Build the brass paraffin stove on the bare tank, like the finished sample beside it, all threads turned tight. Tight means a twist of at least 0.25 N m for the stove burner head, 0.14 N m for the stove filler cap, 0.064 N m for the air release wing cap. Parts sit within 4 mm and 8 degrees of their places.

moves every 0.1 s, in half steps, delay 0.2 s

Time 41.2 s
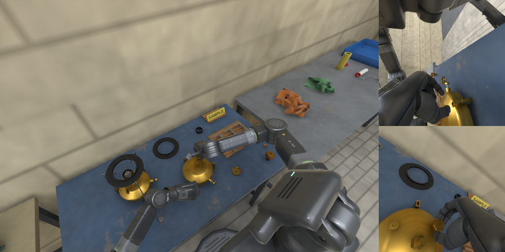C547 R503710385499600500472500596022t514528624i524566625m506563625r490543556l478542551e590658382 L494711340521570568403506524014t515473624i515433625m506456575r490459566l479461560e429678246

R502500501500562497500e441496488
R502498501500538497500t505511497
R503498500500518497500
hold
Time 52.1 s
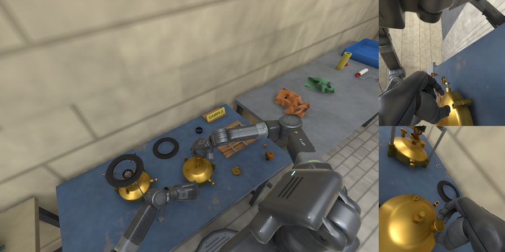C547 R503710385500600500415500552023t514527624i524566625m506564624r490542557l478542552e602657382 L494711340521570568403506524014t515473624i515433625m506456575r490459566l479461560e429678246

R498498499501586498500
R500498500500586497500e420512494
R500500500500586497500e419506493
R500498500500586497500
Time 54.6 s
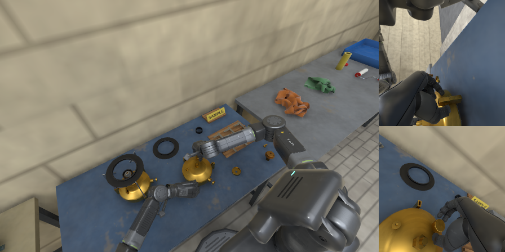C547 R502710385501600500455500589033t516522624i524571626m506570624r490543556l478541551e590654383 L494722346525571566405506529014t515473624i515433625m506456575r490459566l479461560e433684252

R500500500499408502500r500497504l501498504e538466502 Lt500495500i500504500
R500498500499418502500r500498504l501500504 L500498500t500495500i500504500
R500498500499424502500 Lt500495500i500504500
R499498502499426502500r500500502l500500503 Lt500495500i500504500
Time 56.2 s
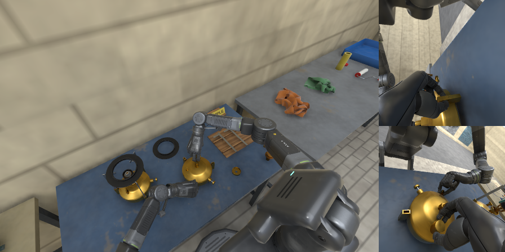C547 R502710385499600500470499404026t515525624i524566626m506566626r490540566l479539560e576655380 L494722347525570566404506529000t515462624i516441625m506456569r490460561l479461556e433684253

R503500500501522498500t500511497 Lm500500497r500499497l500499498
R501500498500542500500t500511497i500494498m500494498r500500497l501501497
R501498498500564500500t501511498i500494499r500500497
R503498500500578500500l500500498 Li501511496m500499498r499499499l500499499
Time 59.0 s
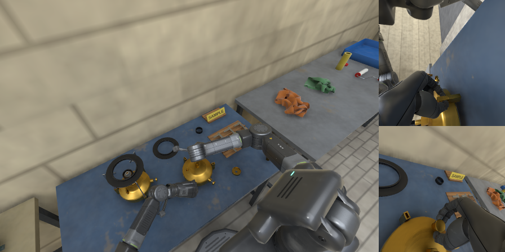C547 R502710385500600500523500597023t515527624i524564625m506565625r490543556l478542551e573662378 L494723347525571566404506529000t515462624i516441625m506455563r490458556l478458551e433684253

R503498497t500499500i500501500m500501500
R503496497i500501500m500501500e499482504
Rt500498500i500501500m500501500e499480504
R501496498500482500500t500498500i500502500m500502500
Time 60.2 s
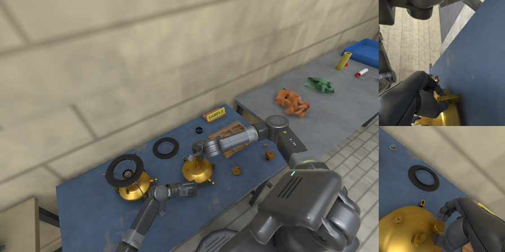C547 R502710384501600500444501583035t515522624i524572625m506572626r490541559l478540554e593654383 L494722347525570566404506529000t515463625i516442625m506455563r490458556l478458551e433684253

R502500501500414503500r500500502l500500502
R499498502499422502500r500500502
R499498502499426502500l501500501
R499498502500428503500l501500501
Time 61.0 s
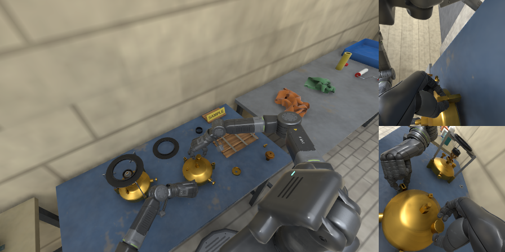C547 R502710385500600501403500477035t515522624i524571625m506572626r490541565l479540559e601650383 L494722347525570567404506529000t515463625i516442625m506455563r490458556l478458551e433684253

R498500499500398500500t500501500i500498500m500498500
R500502497500408500500t500505500i500495500m500495500
R501502498500426500500i500495500m500495500
R503500500501454498500t500504500i500495500m500494500
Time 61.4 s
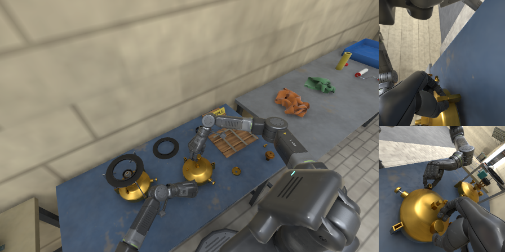C547 R502710385500600500439500421035t515522624i524571625m506572626r490540566l478539560e586657382 L494722347525571566404506529000t515463625i516442625m506455563r490458556l478458551e433684253

R501500498501480498500t500501500i500499500m500499500
Rt500505499i500498499m500498499r500501499l501501499
R501500498502502501500t500510498i499496499m500497498r500500497l501500497
R501498498502518501500t501511497l501501497
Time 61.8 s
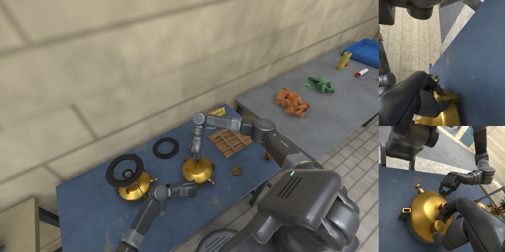C547 R502710385500600499471499404026t515524625i524566626m506565626r490540566l478539560e576657380 L494722347525570566404506529000t515463625i516442625m506455563r490458556l478458551e433684253

R501498498500536500500t501512498i499494499m500496499r500500497
R501498498500558500500m500496499r500500497l501500497e560500510
R501498498500574500500t501511498l500500498
R501498498500582500500r500500497l500500498
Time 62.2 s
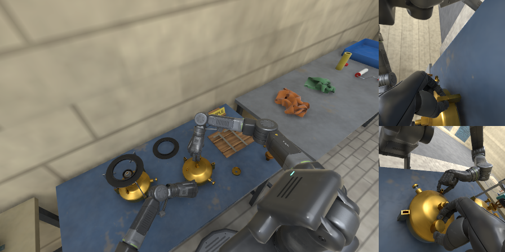C547 R502711385500600500460500408024t515526624i523565625m506565625r490540563l479540557e580657381 L494722347525570566404506529000t515463625i516442625m506455563r490458556l478458551e433684253

R501500498500584500500t502511497r500501497l500500498
R501498498500586500500e567484503
R501498498502584501500r500501497l500501498
R501498498500582503500
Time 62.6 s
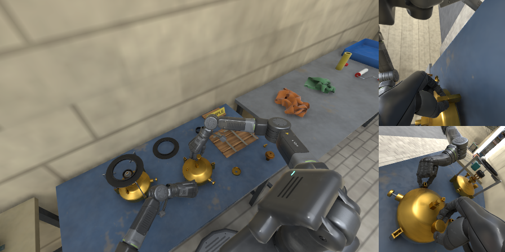C547 R502711385501600500417501444023t514527624i523565625m507565625r490540560l479540554e595657382 L494722347525570567404506529000t515463625i516442625m506455563r490458556l478458551e433684253

R501498498499580502500
R501498498499578502500t503511497m499495498r500501499l500501499
R498498499500580500500
R498498499500582500500
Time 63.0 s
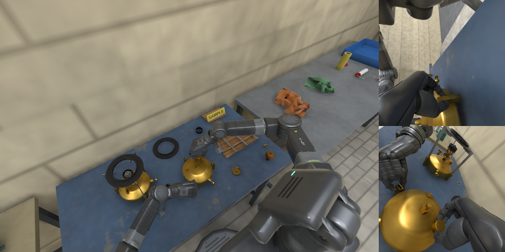C547 R503711385500600500400500505023t514527624i523565625m507565625r490541557l478541552e604653382 L494722347525570566404506529000t515463625i516442625m506455563r490458556l478458551e433684253

R498498499500584500500r499501499
R501498498500586500500
R500498497500588500500
R498498499500588497500
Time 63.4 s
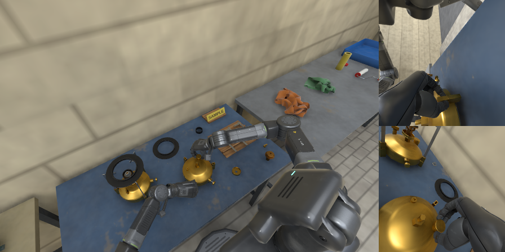C547 R503711385500600500419500559023t514527624i523565625m506565625r490542556l478542551e600657382 L494722347525571566404506529000t515463625i516442625m506455563r490458556l478458551e433684253

R498498499500586497500
R500498497500586497500e421518490
R500498497501586498500
R500498497500580497500
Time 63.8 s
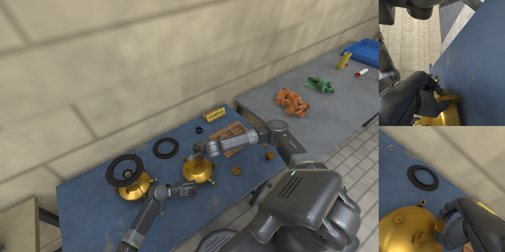C547 R502711385500600500460500592023t514527624i523565625m506565625r489542556l478542551e590661381 L494722347525571566404506529000t515463625i516442625m506455563r490458556l478458551e433683253

R501498496500566497500t504510498r500501500e437502487
R503498497498546499500e459484496
R503498497500522497500
hold
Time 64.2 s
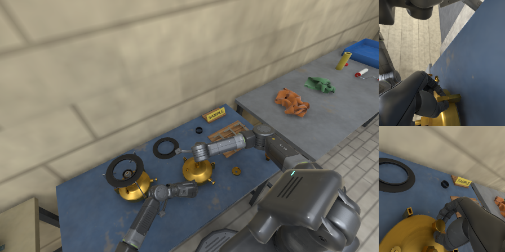C547 R502711385499600500514500599023t515527624i523565626m506565625r489542556l478542551e576663378 L494722347525571566404506529000t515463625i516442625m506455563r490458556l478458551e433684253

hold
hold
Rt501505499i500496499m500498499
Rt499500500i500499500m500499500e500490503
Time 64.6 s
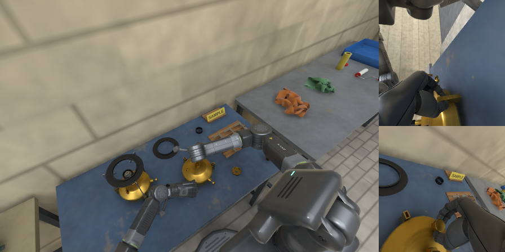C547 R503711385500600500523499597023t516527624i523566626m506565625r490543556l478542551e573662378 L494722347525570566404506529000t515463625i516442625m506455563r490458556l478458551e433684253

R501496498t500499500i500501500m500501500
Rt500498500i500502500m500502500
Rt501498500i500502500m500502500
Rt500497500i500503500m500502500
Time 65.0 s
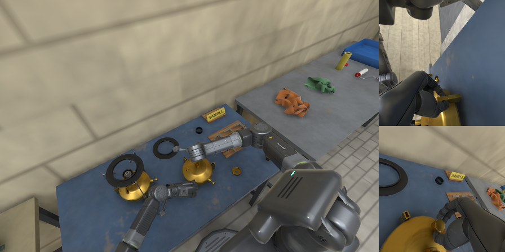C547 R503710384501600500523500597028t516525624i524568626m506568625r490543556l478542551e573660378 L494722347525570567404506529000t515463625i516442625m506455563r490458556l478458551e433684253

Ri499503500m500503500
Ri500503500m500503500r500499502l500499501
Rt499499500r500497504l501497503
Rt499499500m500502500r500498507l501498505
Rl501499503
R500498500m501501500r500500504l500500502e500490503
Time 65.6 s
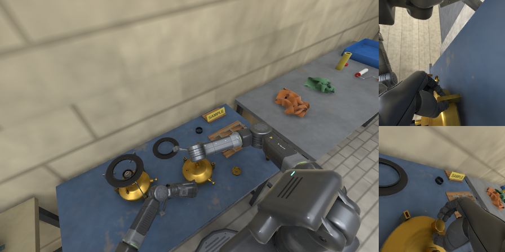C547 R503710384501600500523500597033t516523624i524572626m506571625r490542558l478540552e573660378 L494722347525570567404506529000t515463625i516442625m506455563r490458556l478458551e433684253

R500498500499488502500l500500502e509480508
R501496498500466500500r500500502l501499502
R503498500500440500500r500500502l501500502
R503498500500420500500l501500502
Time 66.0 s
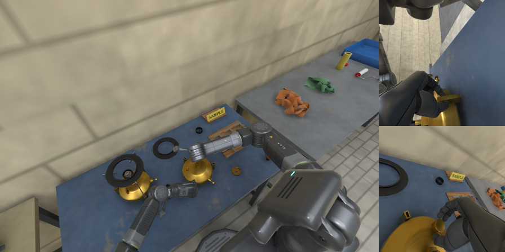C547 R502710384500600500517500598035t515522624i524572626m507572625r490540564l478539557e575657380 L494722347525570567404506529000t515463625i516442625m506455563r490458556l478458551e433684253

R503498500499408502500
R503500500499404502500
R502498501499402502500
R500498500502402501500
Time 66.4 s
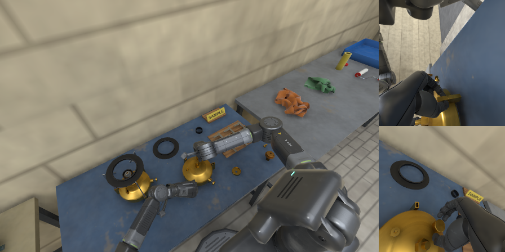C547 R502710384501600500460501592035t515522624i524572626m507572625r490541566l479539559e591655383 L494722347525570567404506529000t515463625i516442625m506455563r490458556l478458551e433684253

R500498500500406503500e555476501
R500500500499410502500
R500498500499414502500
R500500500499420502500
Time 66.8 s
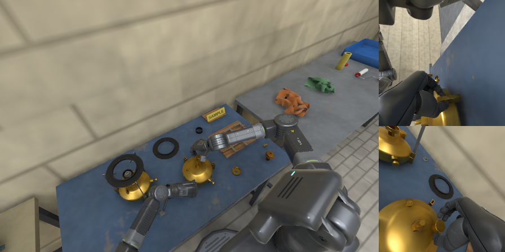C547 R503710384501600501415501553035t515522624i524572626m507572625r490541566l479539559e601652383 L494722347525570566404506529000t515463625i516442625m506455563r490458556l478458551e433684253

R500500503499424502500
R499500502500430500500
R500500500502436501500
R500500497500454503500
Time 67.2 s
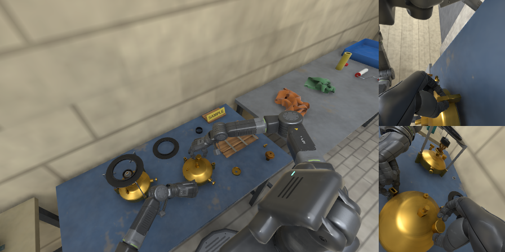C547 R502711385501600500400501492035t515522624i524572626m507572625r490541566l479539559e602649383 L494722347525570566404506529000t515463625i516442625m506455563r490458556l478458551e433684253

R501500498499478502500
R500498497500494500500
hold
R501500498
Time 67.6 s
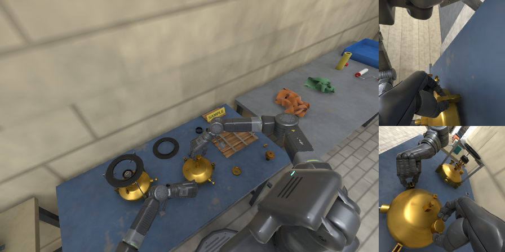C547 R502711385500600500406500466035t515522624i524572626m507572625r490541566l479539559e600652383 L494722347525571566404506529000t515463625i516442625m506455563r490458556l478458551e433684253

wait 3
Rt500503500i500495499m500497500
R504498498t500505500i500493499m500495500
hold
R501498498500502500500t500504500i500495500m500495500
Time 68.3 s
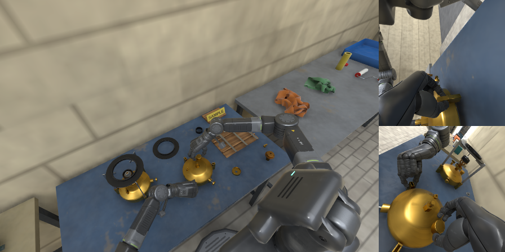C547 R502711385500600500406500466032t515523624i524569625m507571625r490541566l479539559e600652383 L494722347525570566404506529000t515463625i516442625m506455563r490458556l478458551e433684253

R500500500500512500500t500501500i499500500m500499500
R501500498500526500500t501506498i499498499m500498499r500500499l500501499
R501498498500538500500t501511497i499497499m499497498r500500497l501500497e514478502
R501498498500548500500t501511497i500496499
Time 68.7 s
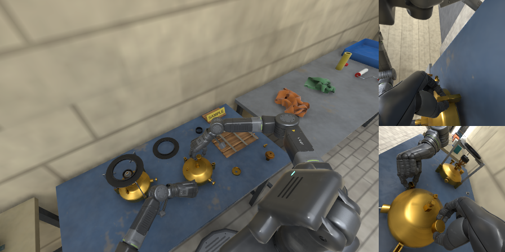C547 R503711385500600500405500469026t515525625i524565625m507566625r490541566l479539559e600652383 L494722347525570566404506529000t515463625i516442625m506455563r490458556l478458551e433684253

R500498500500552500500i500495499m500496499r500500497l501500497
R500498497500554500500r500500497l501500497
R500498497500554500500t502509498i499495499
R501498498500554500500r500500497l500500498
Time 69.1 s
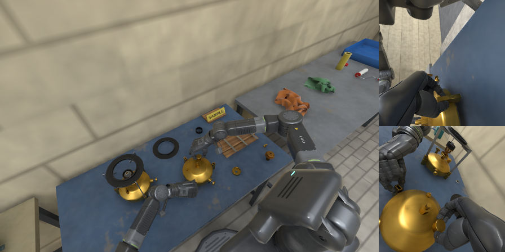C547 R503711385500600500400500505023t514527624i524565625m506566625r490540562l479539556e603647383 L494722347525571566404506529000t515463625i516442625m506455563r490458556l478458551e433684253

R500498500500554500500t504511498i499495499m499495499l500501498
R500498500500552500500t505510498m499495498r500501497
R500496500500544500500t505512498m499494498
R500496500500536500500t506514496i498494498r500501498l500501499
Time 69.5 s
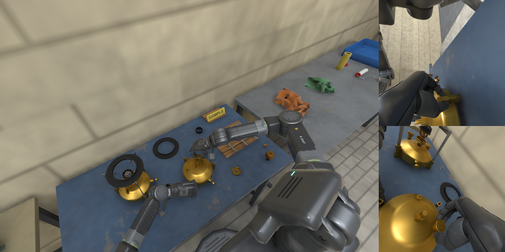C547 R503711384500600500409500541023t513527624i524565625m506566625r490540559l479540553e602649383 L494722347525570567404506529000t515463625i516442625m506455563r490458556l478458551e433684253

R498498499500522500500i498493498
Rr500501498l500501499
Rl500501499
hold
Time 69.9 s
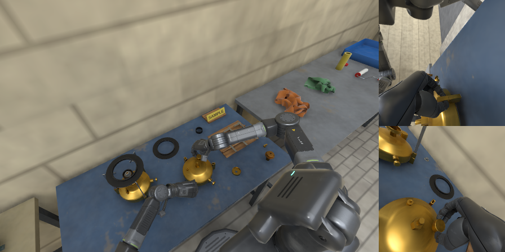C547 R503711385500600500420500560022t512528624i524565625m506565625r490541557l479541552e600651383 L494722347525571566404506529000t515463625i516442625m506455563r490458556l478458551e433684253

Rt506511498i499494499m500496499r500501500
Rt502504500i500498500m500499500r500500501
R500496497t500499500i500501500m500501500
Rt500499500m500501500r500499500
Rt500498500i500502500m500502500
Rt500498500i500503500m500502500
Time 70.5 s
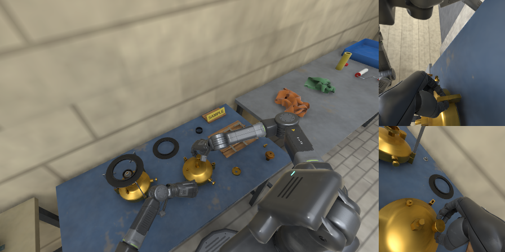C547 R503711385500600500420500559025t511526624i524566626m506566625r490542557l478542551e600651383 L494722347525571566404506529000t515463625i516442625m506455563r490458556l478458551e433684253

Rt501497500i500504500m500504500
Rr500500501l500499501
Rt502498500i500502500m500503500r500499504l501498503
Rt502499500i500501500l501498505
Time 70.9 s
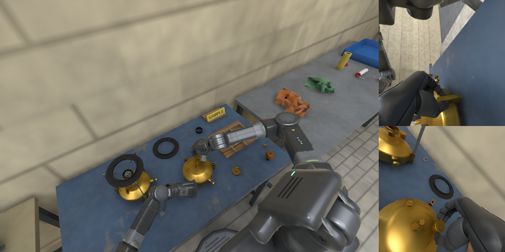C547 R503710385500600500420500560031t512523624i524570625m506569625r490541557l478542551e600651383 L494722347525570566404506529000t515463625i516442625m506455563r490458556l478458551e433684253

Ri500501500m501501500r500499507
Rt502500500
R501498498500496500500l500500502
R500496500500478500500r499500502e510488501
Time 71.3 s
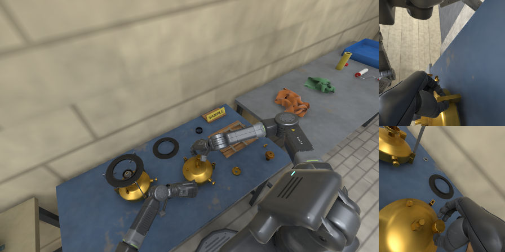C547 R503710385500600500420500560034t514522624i524571626m506571625r491540563l479539556e600651383 L494722347525570566404506529000t515463625i516442625m506455563r490458556l478458551e433684253

R500498500500458500500l500500502
R503500500500442500500l500500502
R503500500500432500500e511470502
R500498500500428500500l500500502
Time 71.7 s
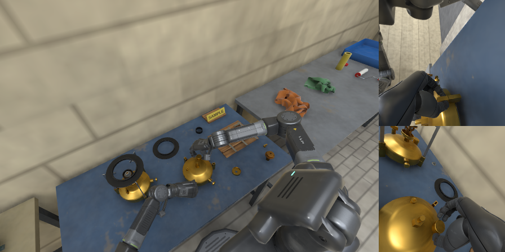C547 R503710384501600500409501542035t515522624i524572626m507572625r490540565l479539558e602649383 L494722347525570567404506529000t515463625i516442625m506455563r490458556l478458551e433684253

R499498502502428501500
R500500500499430502500
R501500498499436502500
R500500497499446502500
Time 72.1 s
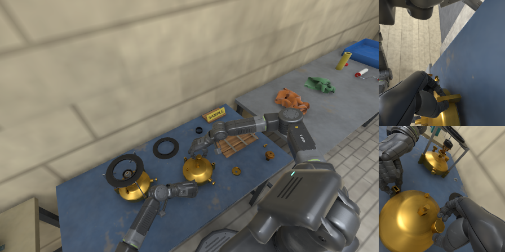C547 R503710385500600500401500488035t515522624i524572626m507572625r490540566l478539560e602646384 L494722347525571566404506529000t515463625i516442625m506455563r490458556l478458551e433684253

R500500497500468500500
R500500497
hold
hold
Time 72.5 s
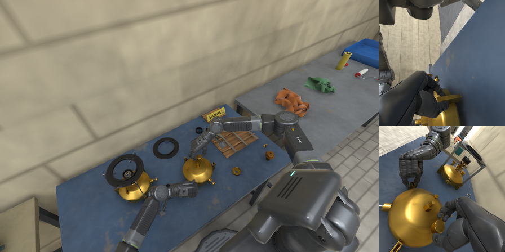C547 R503711385500600500407500463035t515522624i524572626m507572625r490540566l478539560e599649383 L494722347525571566404506529000t515463625i516442625m506455563r490458556l478458551e433684253

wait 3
R503500500t500502500i500496500m500497500
Rt500504500i500494500m500495500
R504500498
R501500498500502500500t500504500i500495500m500495500
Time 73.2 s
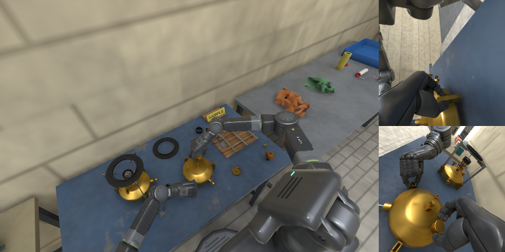C547 R503711385500600500407500463032t515523624i524570626m507570625r490540566l478539560e599649383 L494722347525570566404506529000t515463625i516442625m506455563r490458556l478458551e433684253

R501500498500512500500t500501500i499499500m500499500l501500500
R501498498500526500500t501507499i499497499m500498499r500501499l501500498
R501498498500542500500t501513497i499495498m499496498r500500497e514470502
R500498500502552501500t501514496i499493497m499494497l501500497
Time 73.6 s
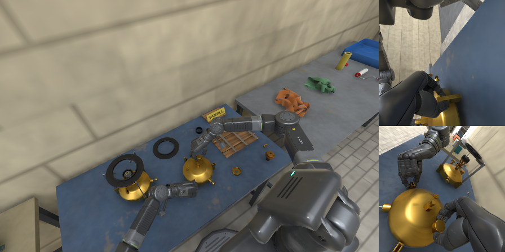C547 R503711385500600500405500469026t515525624i524566626m507566625r490540566l479539560e600649383 L494722347525570566404506529000t515463625i516442625m506455563r490458556l478458551e433684253

R500498500502556501500t502513497i499493498m500493498r500500497
R500498500500556500500t504510498i499494499m500494499r500500497l501500497
R500498500500558500500t506512497i499493499m500494498
R500498497500558500500t507514497m499493498r500500497l500500498
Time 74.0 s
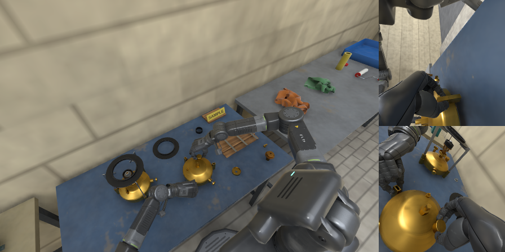C547 R503711385500600500400500509023t511527624i524564625m506565625r490540562l479539556e603643384 L494722347525570567404506529000t515463625i516442625m506455563r490458556l478458551e433684253

R501498496500558500500i498492498r500501497l500500498
R500498497500556500500t507515496m500494498l500500498
R500496500500548500500r500501498l500501498
R499496502500538500500
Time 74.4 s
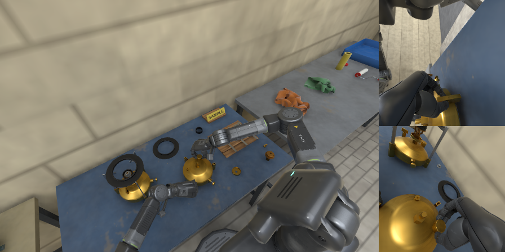C547 R503711384500600500410500543022t512527624i524563625m506565625r490540559l479539554e602644384 L494722347525570567404506529000t515463625i516442625m506455563r490458556l478458551e433684253

R499496502502524501500
Rt508516496r500501499l500501499
R500498500500502500500
hold
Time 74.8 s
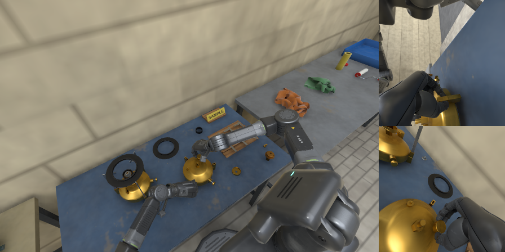C547 R503711384500600501422499562023t511526624i524563625m506565625r490541557l478541552e599647384 L494722347525570567404506529000t515463625i516442625m506455563r490458556l478458551e433684253

Rt510516496r500501499l500501499
R500498500500502500500
R500498500500510500500
R502498501500518500500
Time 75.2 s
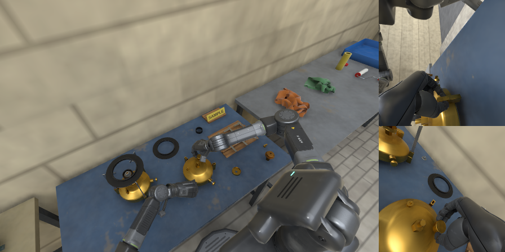C547 R503711384500600500421500562022t514526624i524562625m506565625r490542556l478542551e599646384 L494722347525570567404506529000t515463625i516442625m506455563r490458556l478458551e433684253

R502498501500526500500t502516496i499495498r499501500
R502498501500532500500
R502498501501534498500e476502500
R502498501501534498500
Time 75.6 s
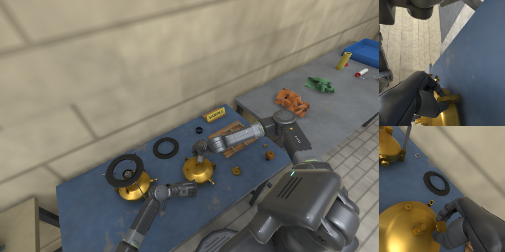C547 R503711384500600500432500574021t517527624i524561625m506565625r490543556l478542551e596648384 L494722347525570567404506529000t515463625i516442625m506455563r490458556l478458551e433684253

R503498503500530500500t500514496i499497500m499492497
R504498501500524500500t499515496i499496500m499490497 Lt503489496
hold
hold
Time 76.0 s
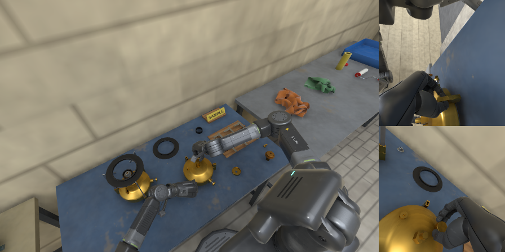C547 R503711384500600500447500585019t519529624i523560624m506565625r489543556l478542551e592649384 L494723347525570567404506529000t514463625i516442625m506455563r490458556l478458551e433684253

Rt499513496i500499499m500492497
Rt498510497i501502500m500494497
Rt498507498m500496498 Lt502491497i501508497
Rt500503500i500500501m500499500 Lt501497499i501503499
Rt501500500i499499500m500500501 Lt500501500i500499500
Rt501500500i499500500m500501500 Lt500501500i500499500
